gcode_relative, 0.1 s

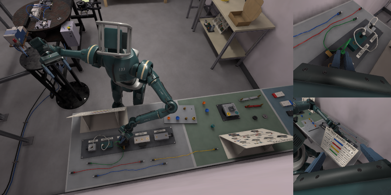R 331 -261 1361, 35 74 -58, 93 -19 32, 110. L 528 191 945, 65 -29 -70, -41 -91 -1, 12. Base. Camera 690 444 2099, -46 -15 -88, -36 93 3

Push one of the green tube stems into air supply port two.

T2 G91 G1 X-0.3 Y-0.6 Z-3.5 A0.0 B0.0 C0.0 S0.3
